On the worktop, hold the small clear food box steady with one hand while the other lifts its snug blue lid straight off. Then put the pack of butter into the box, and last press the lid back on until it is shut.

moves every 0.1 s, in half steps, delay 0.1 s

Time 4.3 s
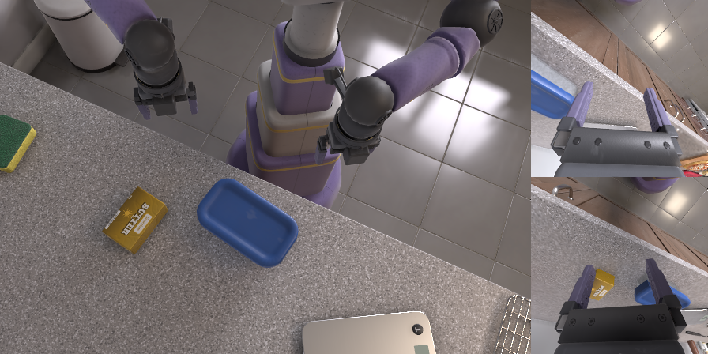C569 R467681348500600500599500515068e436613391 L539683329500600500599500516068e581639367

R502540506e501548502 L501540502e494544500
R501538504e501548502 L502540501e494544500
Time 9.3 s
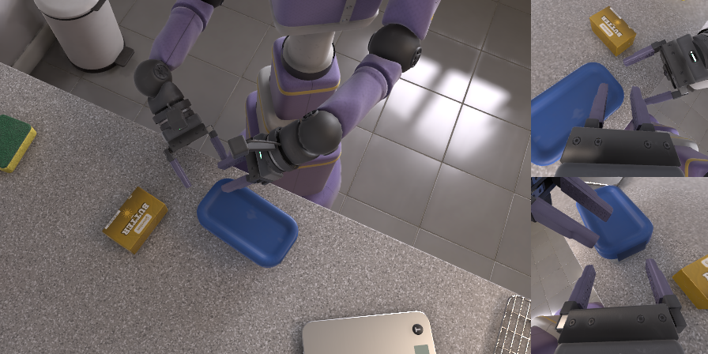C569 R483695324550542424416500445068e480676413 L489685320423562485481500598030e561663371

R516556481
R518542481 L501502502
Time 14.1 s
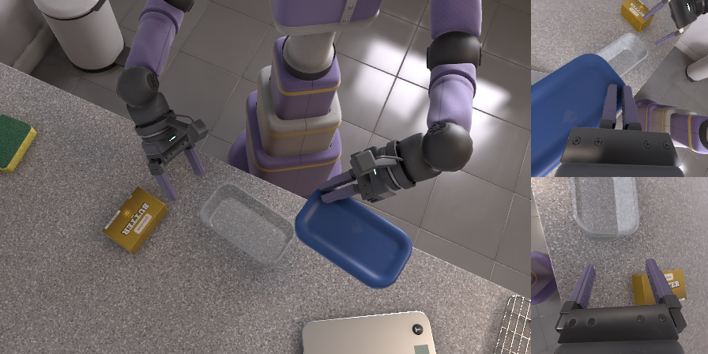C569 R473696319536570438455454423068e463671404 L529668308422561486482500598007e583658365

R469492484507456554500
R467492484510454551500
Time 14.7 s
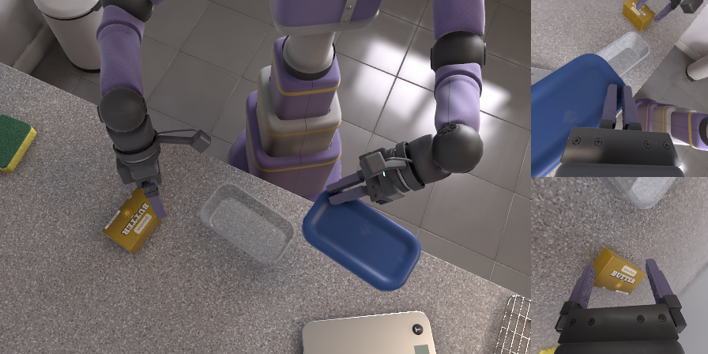C569 R462694313516589458525455414068e449657388 L531668307422562486482500598007e584657365

R467490486521446540500
R470492488522448535500
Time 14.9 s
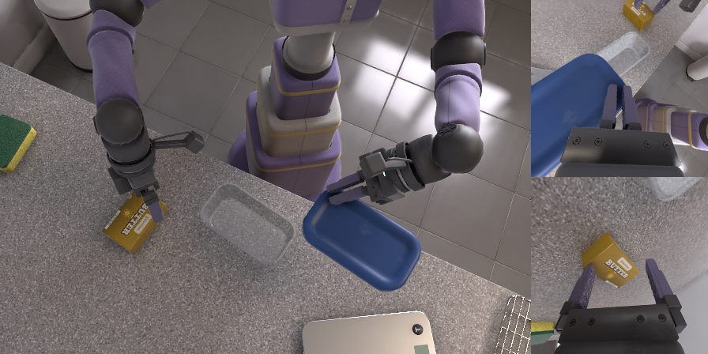C569 R458693311506595469554471421068e447653382 L531668307422562486482500598007e584658365

R474496488521452530500
R483504492516464521500
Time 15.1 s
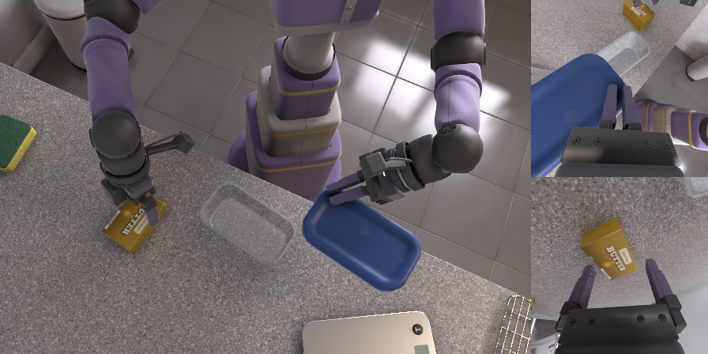C569 R454693309498597477572486432068e447650376 L531668307422562486482500598007e584658365

R491510496511480511500
R496508501506490507500
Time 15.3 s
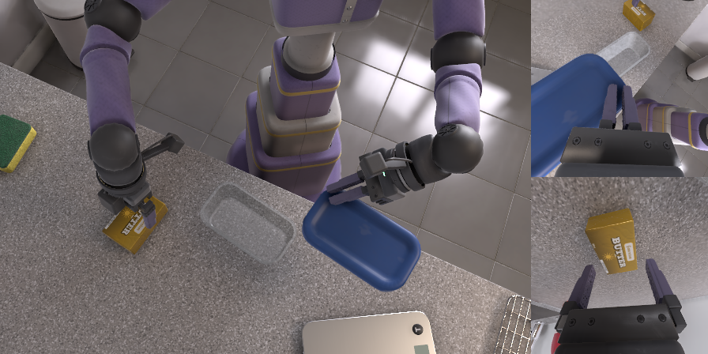C569 R452693307493598483582496443068e449649372 L531668307422562486482500598007e584658365

hold
hold
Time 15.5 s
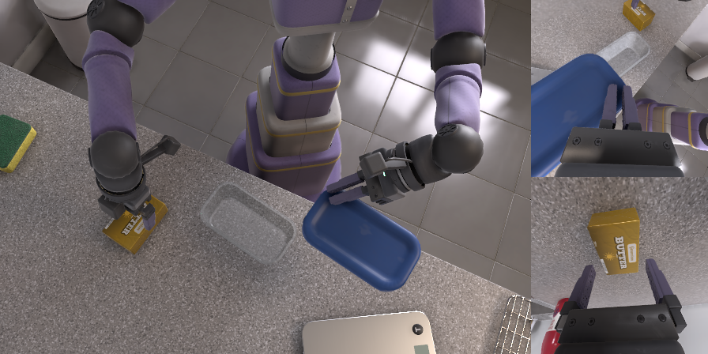C569 R451695307491599486584500446068e449649371 L531668307422562486482500598007e584658365

hold
hold
R503504503
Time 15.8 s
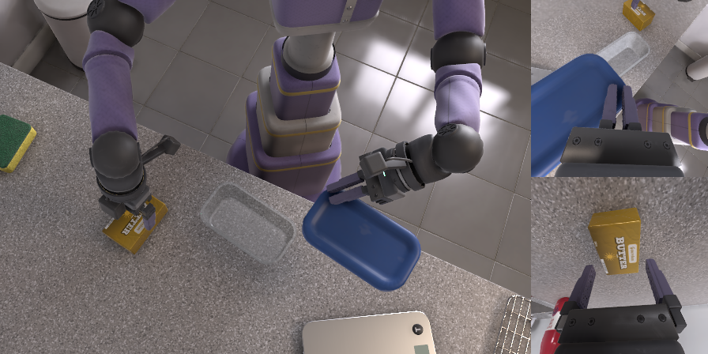C569 R451695307490598486584500446068e449649371 L531668307422562486482500598007e584658365

R501510504
R501520502
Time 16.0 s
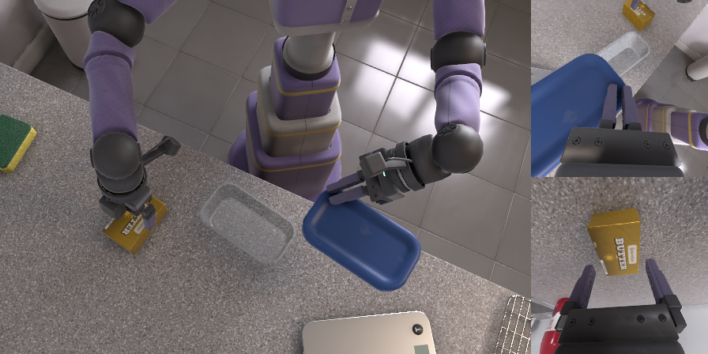C569 R451696307490598485584500446068e450649371 L531668307422562486482500598007e584658365

R501526502
R501522502
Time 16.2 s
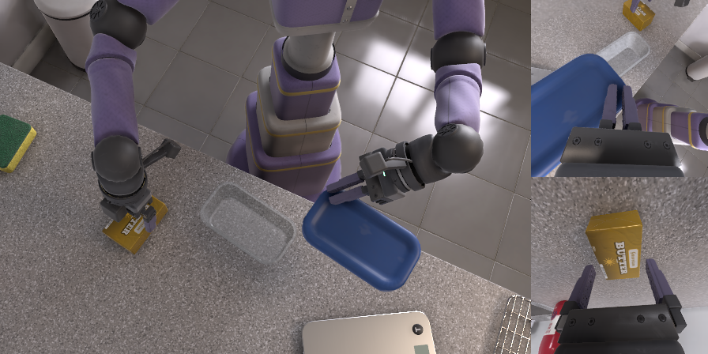C569 R451698307491598485584500446068e450650370 L531668307422562486482500598007e584658365

R501514502
R501506504
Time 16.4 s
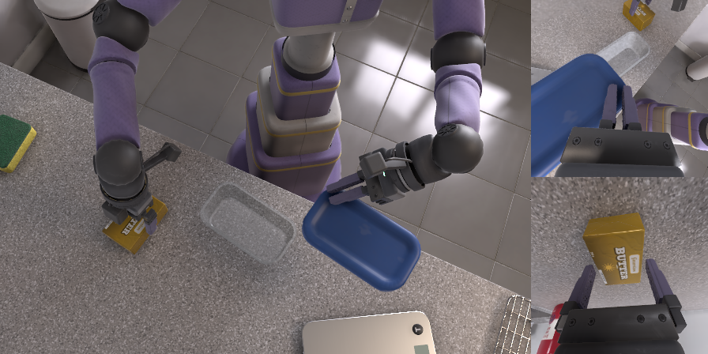C569 R450700307490598486584500446068e451651370 L531668307422562486482500598007e584658365

hold
hold
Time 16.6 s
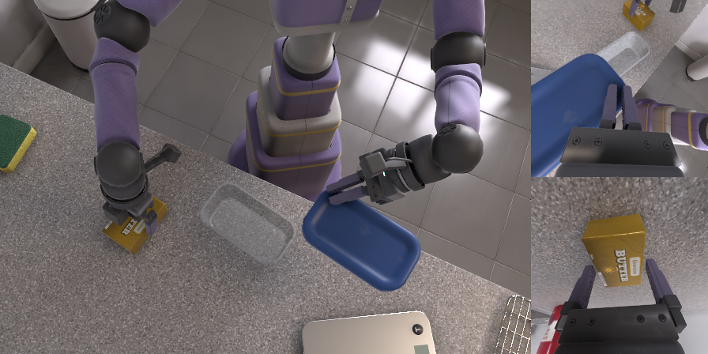C569 R450701307490598486584500446068e451651370 L531668307422561486482500598007e584658365

R503498503500500500497
hold
hold
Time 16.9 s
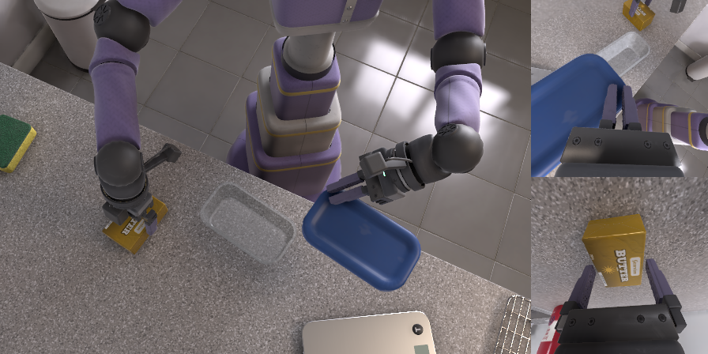C569 R450701307490598486584500446068e451651370 L531668307422562486482500598007e584658365

R501496504498500501497
hold
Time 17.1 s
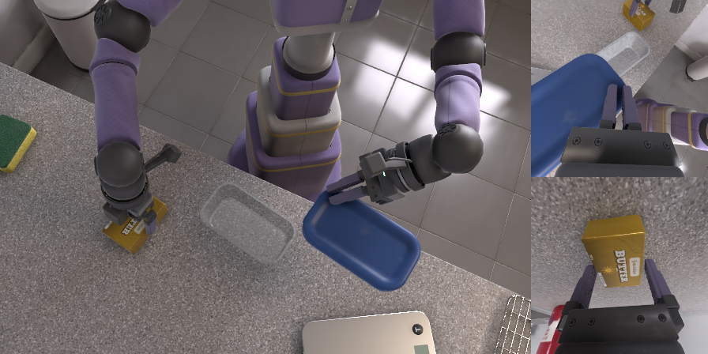C569 R450702307490599486584500446065e451651370 L531668307422562486482500598007e584658365

R501498504500500500497
hold
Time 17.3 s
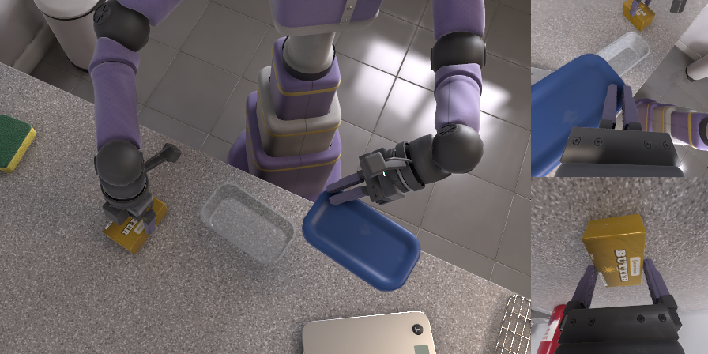C569 R450701307490598485584500446062e451651370 L531668307422562486482500598007e584658365

hold
hold
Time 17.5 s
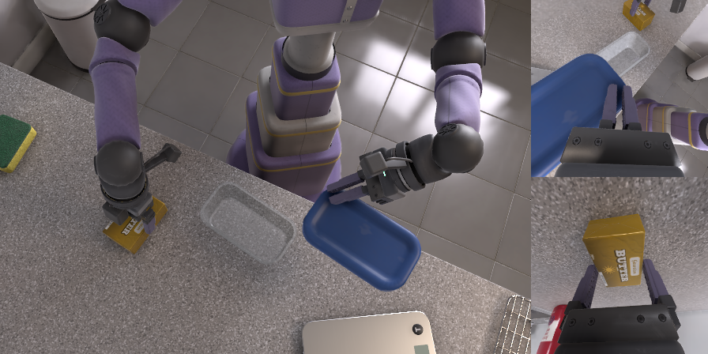C569 R450701307490598485584500446060e451651370 L531668307422561486482500598007e584658365

hold
R501486504
R501472504
R503448503
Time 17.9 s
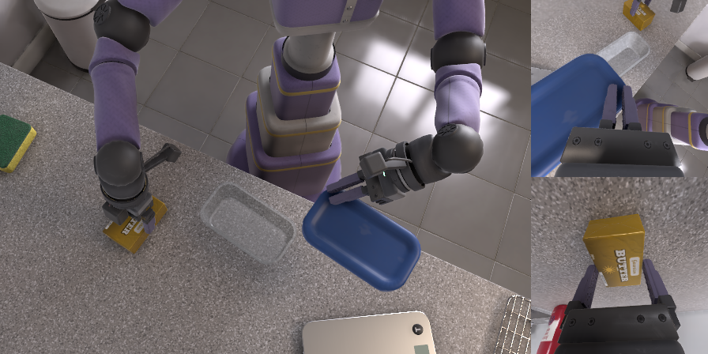C569 R450701307491598485584500446060e451651370 L531668307422562486482500598007e584658365

R505428505
R514422505500492500500
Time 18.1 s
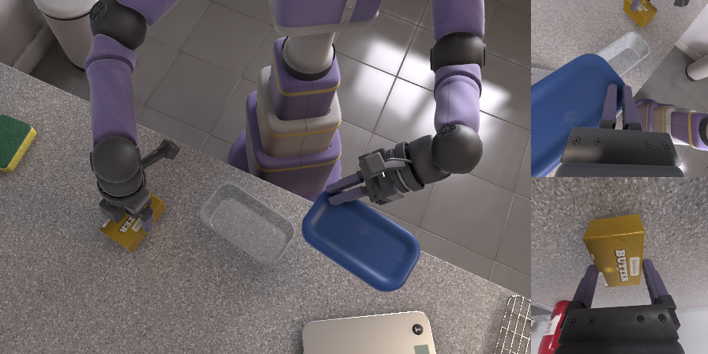C569 R450696307490598485584500446060e450649370 L531668307422562486482500598007e584658365

R523428502502482499500
R537448500504468499500
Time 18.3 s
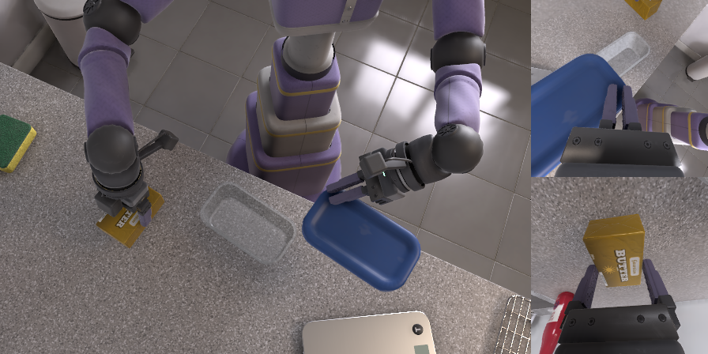C569 R451687307491598485586500448060e448647370 L531668307422561486482500598007e584658365

R552470500504456499500
R560484500504450499500
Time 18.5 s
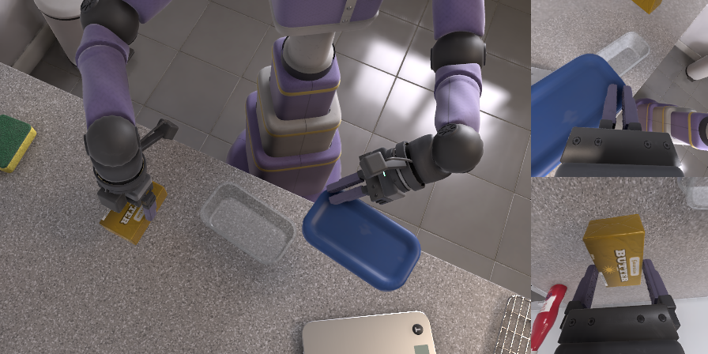C569 R455682307493599486591501458060e449645368 L531668307422562486482500598007e584658365

R564492499504446499500
R562496500502446499500
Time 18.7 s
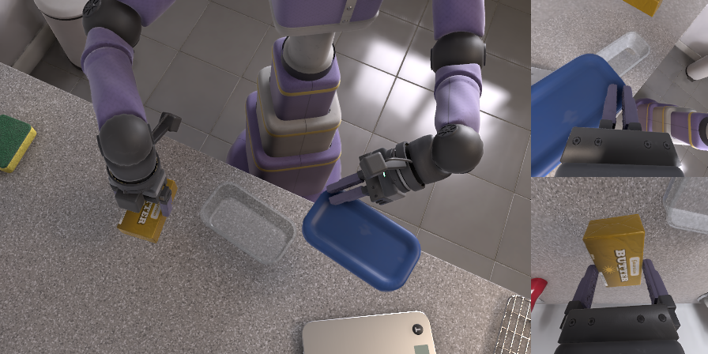C569 R462680306496599487597501476060e450645366 L531668307422562486482500598007e584658365

R562496500501446498500
R562496500499446498500
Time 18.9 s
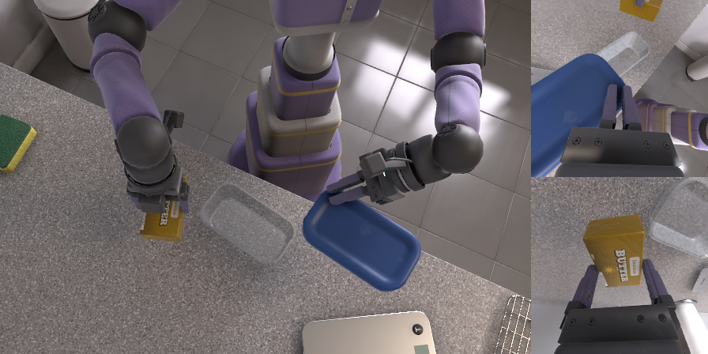C569 R468680306499599487600501497060e452646365 L531668307422562486482500598007e584658365

R564496499499446498500
R564496499499446498500
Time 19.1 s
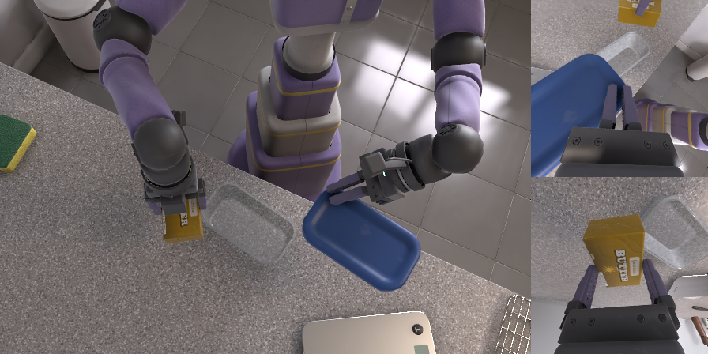C569 R475680305502599487598500518060e454647363 L531668307422562486482500598007e584658365

R562496500498448499500
R563496502498448499500
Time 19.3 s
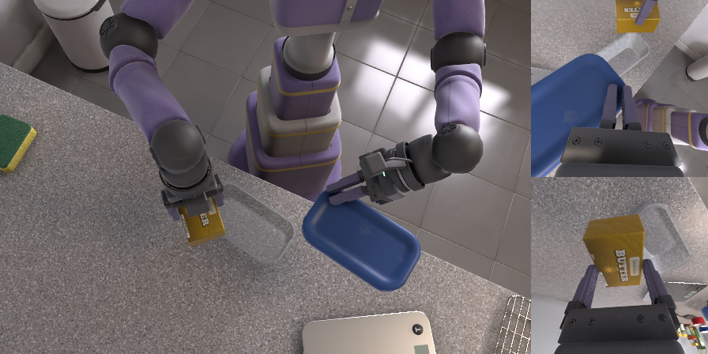C569 R482680305505599488592500538060e456647360 L531668307422562486482500598007e584658365

R563496502497446497500
R558498501497450497500
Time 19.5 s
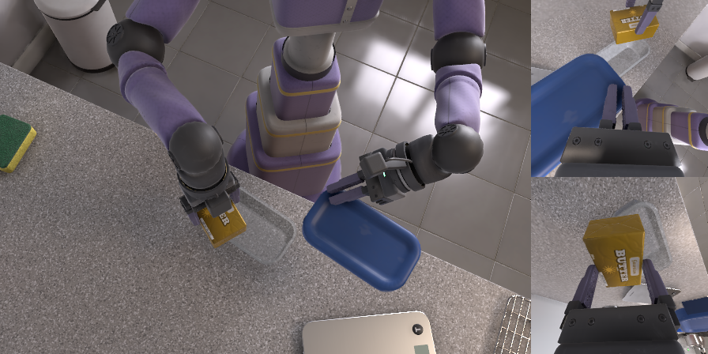C569 R489680305508599489583500556060e459648358 L531668307422562486482500598007e584658365

R552502500495456497500
R539508500496468499500
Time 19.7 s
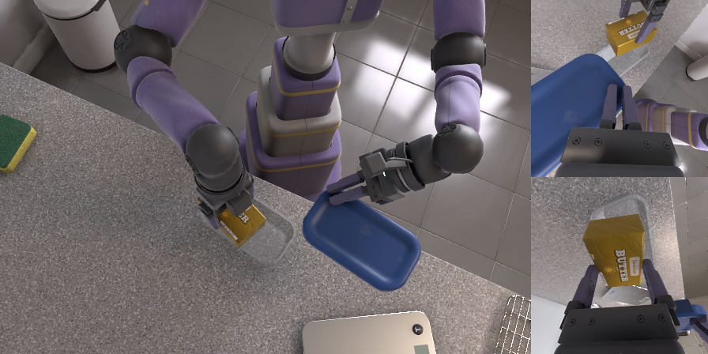C569 R494680305511599489573499568060e462648356 L531668307422562486482500598007e584658365

R523514502498480499500
R511508503
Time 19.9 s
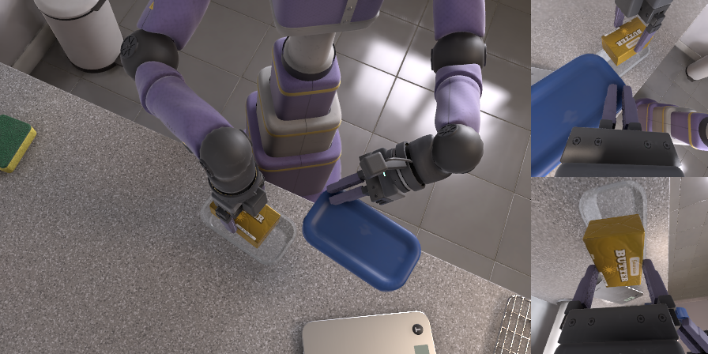C569 R500681304513599490560500580060e464649355 L531668307422562486482500598007e584658365

hold
hold
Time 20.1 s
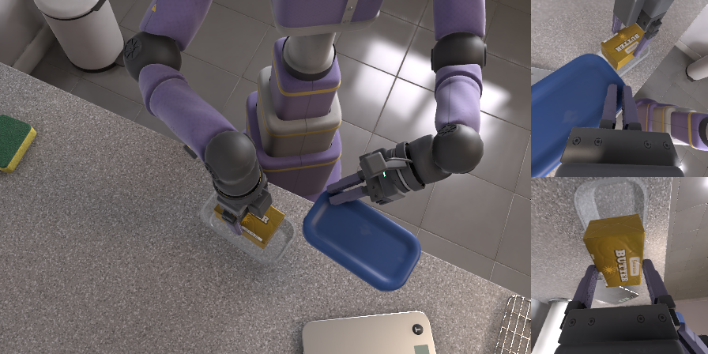C569 R501683304514598490557500582060e464649355 L531668307422562486482500598007e584658365

hold
R501504504
R501510504
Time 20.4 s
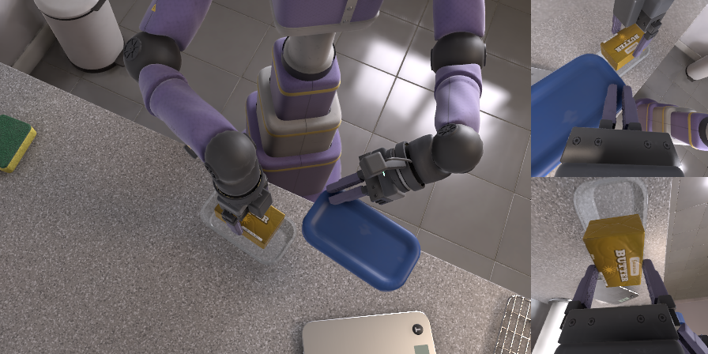C569 R501683304514598490557500582060e464649355 L531668307422561486482500598007e584658365

R501520504
R501530504
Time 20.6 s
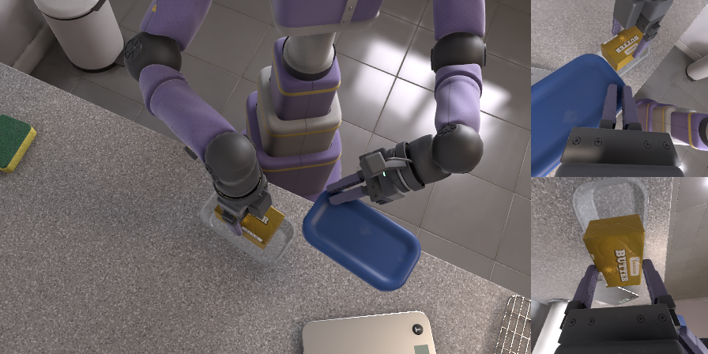C569 R501684304514598490557500582060e464650355 L531668307422561486482500598007e584658365

R501534504
R501534504
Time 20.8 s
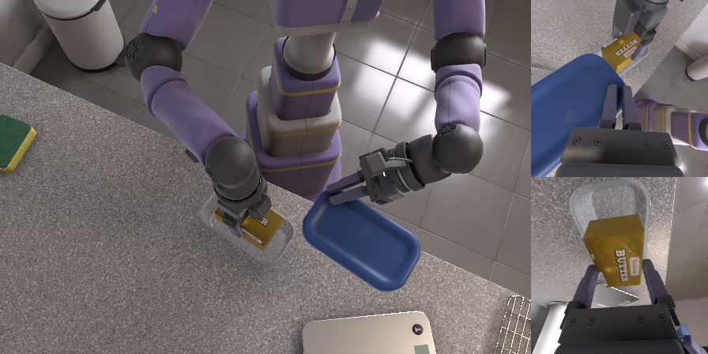C569 R501688304514598490557500582060e464651356 L531668307422562486482500598007e584658365

R501524504
R501512504
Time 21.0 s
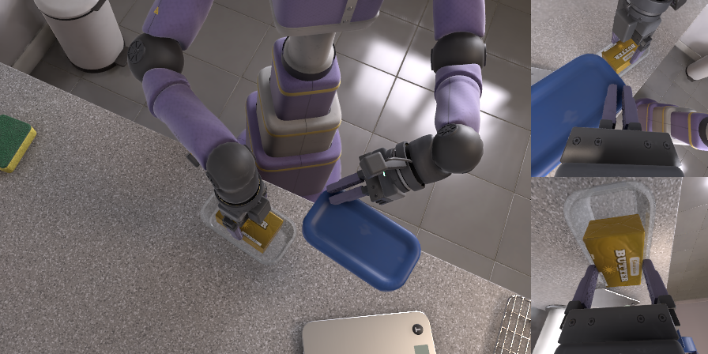C569 R501692304514598490557500582060e465653357 L531668307422562486482500598007e584658365

R501504504
R503500503500500500508
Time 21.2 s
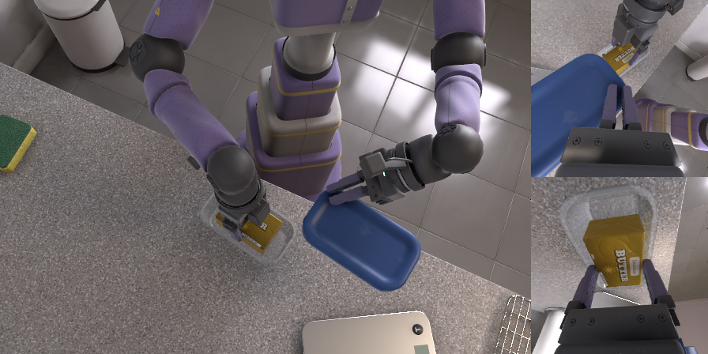C569 R501694304514598490557500582060e465653357 L531668307422562486482500598007e584658365

R503498503
hold
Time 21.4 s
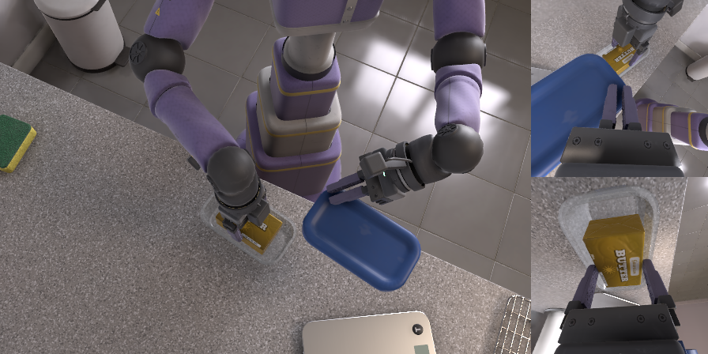C569 R501695304514598490557500582060e465653357 L531668307422562486482500598007e584658365

hold
hold
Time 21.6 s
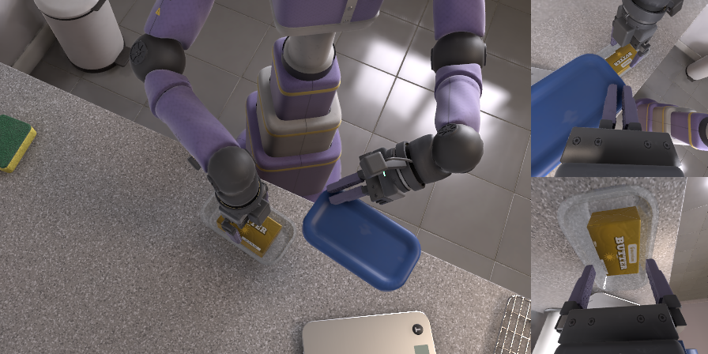C569 R501694304514598490557500582068e465653357 L531668307422561486482500598007e584658365

hold
R501484504
R501464504
R501442504
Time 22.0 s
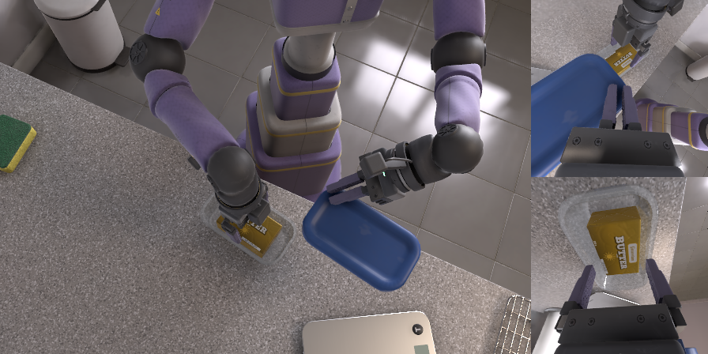C569 R501693304515598490557500582068e465653357 L531668307422561486482500598007e584658365

R501428504
R501436504
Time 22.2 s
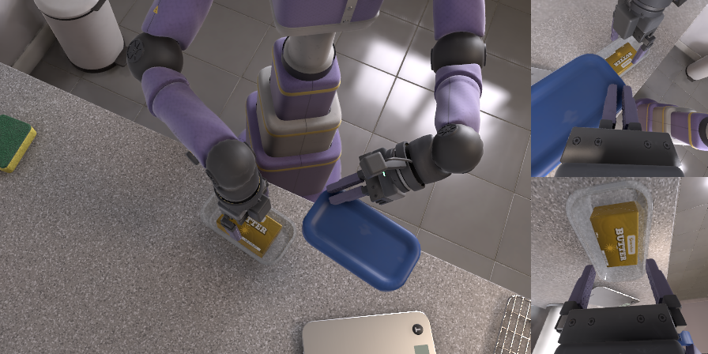C569 R501687304514598490557500582068e464651356 L531668307422561486482500598007e584658365

R501456504
R501478504
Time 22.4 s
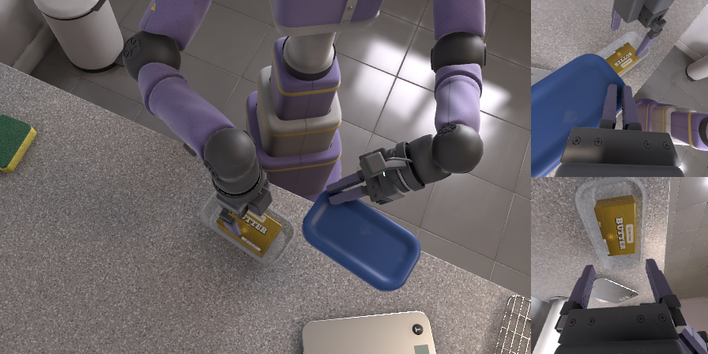C569 R501680304514598490557500582068e464649355 L531668307422561486482500598007e584658365

hold
hold
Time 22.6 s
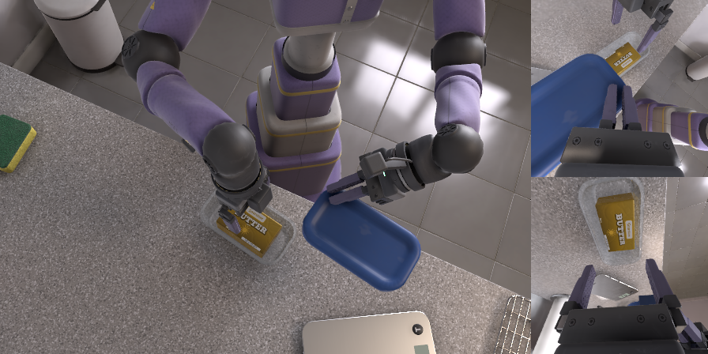C569 R501677304514598490557500582068e464648354 L531668307422561486482500598007e584658365

hold
R491498511 L490502509498500499500
R475498521 L475508513497500497500
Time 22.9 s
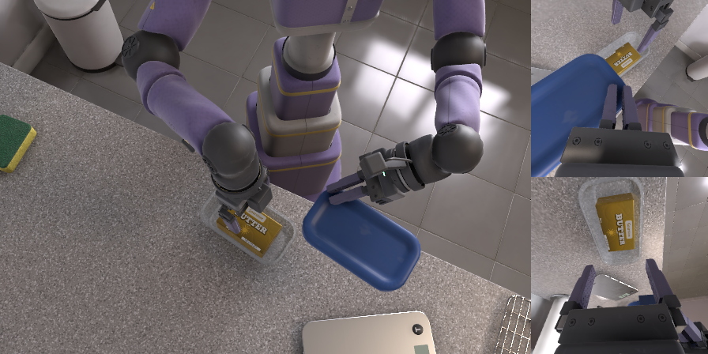C569 R501677304514598490557500582068e464648354 L531668307422562486482500598007e584658365

R449498541 L452516521494500493500
R428498555 L431524529494500491500
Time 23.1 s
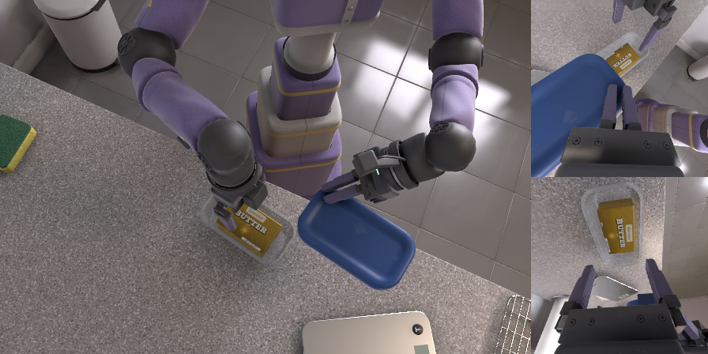C569 R498677306514598490557500582068e461648356 L528669308423562485482501598007e583658365

R414500565 L416528535493500489500
R405500569 L410530535491500488500
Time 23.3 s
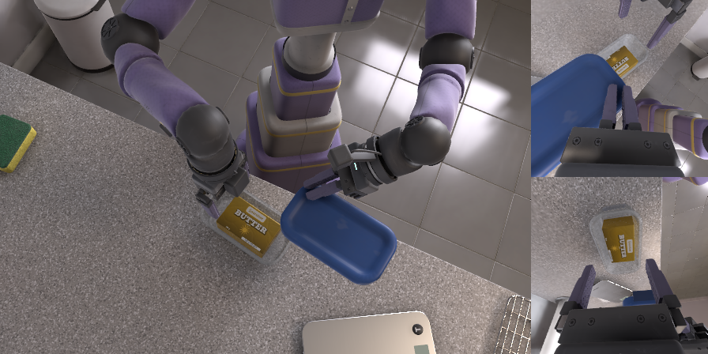C569 R490677312514598490557500582068e454646362 L520672311425565484482504598007e579660366

R409500568 L408532535491500488500
R421498561e443400572 L412532534491500488500
